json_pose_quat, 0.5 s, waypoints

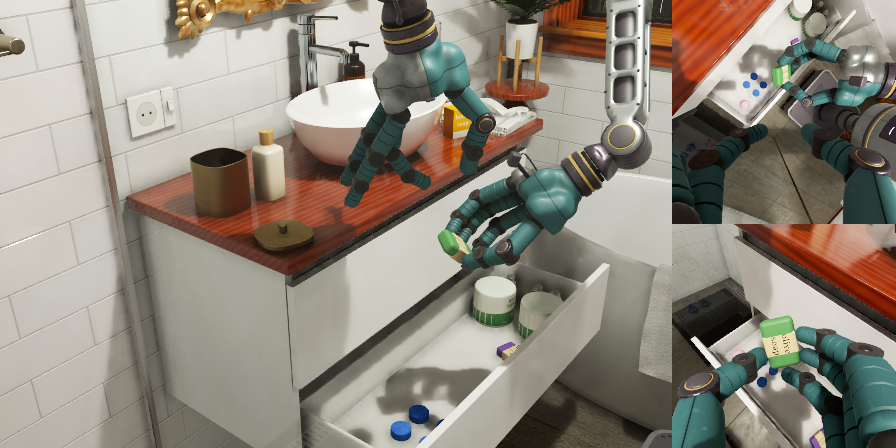R 629 164 427, 63 47 -62, 67 -73 12, 49, tips 0 -40 231, 37 29 234, 0 37 234, -37 7 232. L 615 297 641, -12 -27 -96, -70 -66 27, 52, tips 0 42 232, 37 -165 206, 0 -38 235, -37 -165 206. Camera -1 1294 1104, 59 -68 -44, -76 -65 -3
{"right": {"position": [0.629, 0.164, 0.427], "rotation": [0.105, -0.829, -0.350, -0.424], "gripper": 0.049, "thumb": [0.000, -0.040, 0.231], "index": [0.037, 0.029, 0.234], "middle": [0.000, 0.037, 0.234], "ring": [-0.037, 0.007, 0.232]}, "left": {"position": [0.615, 0.297, 0.641], "rotation": [0.149, 0.912, -0.382, -0.001], "gripper": 0.052, "thumb": [0.000, 0.042, 0.232], "index": [0.037, -0.165, 0.206], "middle": [0.000, -0.038, 0.235], "ring": [-0.037, -0.165, 0.206]}}

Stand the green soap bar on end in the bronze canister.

{"right": {"position": [0.616, 0.197, 0.480], "rotation": [0.097, -0.711, -0.430, -0.547], "gripper": 0.034, "thumb": [0.000, -0.031, 0.229], "index": [0.037, 0.024, 0.233], "middle": [0.000, 0.030, 0.233]}, "left": {"position": [0.614, 0.293, 0.629], "rotation": [0.142, 0.913, -0.382, 0.004], "gripper": 0.051, "thumb": [0.000, 0.041, 0.232], "index": [0.037, -0.164, 0.206], "middle": [0.000, -0.039, 0.234], "ring": [-0.037, -0.164, 0.206]}}
